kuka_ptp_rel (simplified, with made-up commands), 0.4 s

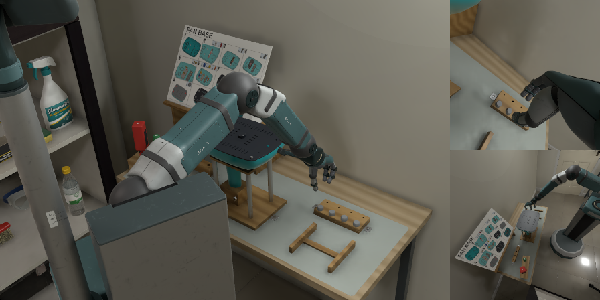R joints 72 62 81 0 0, 286 -635 157, 0 0 -100, 31 -95 0, 39, tips 15 20 124, 21 74 125, 4 74 125. Torso joints 716. Base. Camera -843 193 1194, 77 -34 -54, -45 -89 -7

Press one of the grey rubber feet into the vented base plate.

PTP_REL {A1 -1.49, A2 14.01, A3 -15.15, A4 1.52, A5 0.14}
GRIP(39.6)
